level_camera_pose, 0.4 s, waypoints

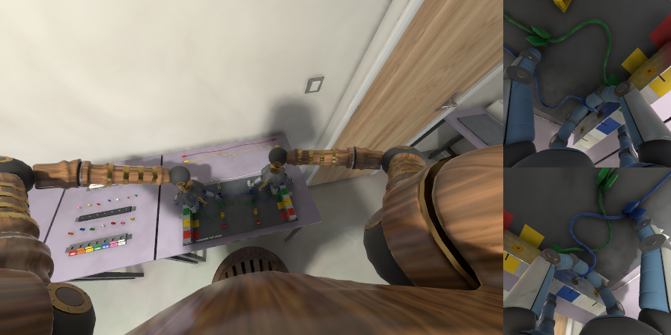R 112 877 425, 0 100 0, -11 0 99, 3, tips 0 -11 161, 116 0 177, 0 12 161, -115 0 177. L -286 879 332, 0 100 0, 11 0 -99, 3, tips 0 11 160, 116 0 177, -1 -12 160, -116 0 177. Base. Camera 1755, 0 85 53, 100 0 0
R528719356500600500489500599003t500500500i500500500m500500500r500500500 L429720333500600500511500401003t500500500i500500500m500500500r500500500 B500500500

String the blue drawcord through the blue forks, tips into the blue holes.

R529719357500600500489500599000t500519483m500471472 L427720333500600500511500401000t500482484m501527475
